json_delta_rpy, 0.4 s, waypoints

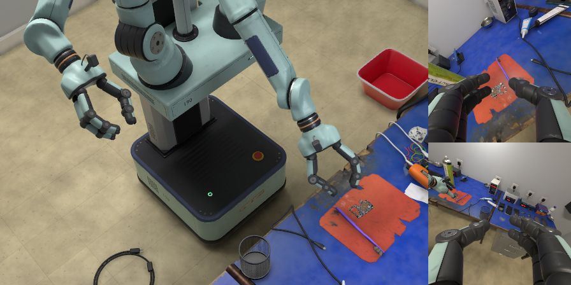R 357 -494 405, 87 4 -50, 20 -95 26, 37, tips 0 -31 177, 15 29 178, -15 29 178. L 732 -92 120, 74 -8 -66, -44 -81 -39, 36, tips 0 30 177, 15 -29 178, -15 -29 178. Camera 1205 -856 1419, -50 37 -78, 67 74 -7

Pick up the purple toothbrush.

{"right": {"position": {"x": 0.0, "y": 0.4, "z": 0.2}, "rotation": {"roll": 0.0, "pitch": 0.0, "yaw": 0.1}, "thumb": {"thumb_x": 0.0, "thumb_y": 0.1, "thumb_z": 0.1}, "index": {"index_x": 0.0, "index_y": 0.2, "index_z": -0.1}, "middle": {"middle_x": 0.0, "middle_y": 0.2, "middle_z": -0.1}}, "left": {"position": {"x": 32.1, "y": -14.1, "z": -49.1}, "rotation": {"roll": 0.3, "pitch": -0.4, "yaw": 0.5}, "thumb": {"thumb_x": 0.0, "thumb_y": 0.1, "thumb_z": 0.3}, "index": {"index_x": 0.0, "index_y": -0.3, "index_z": 0.1}, "middle": {"middle_x": 0.0, "middle_y": -0.3, "middle_z": 0.1}}}
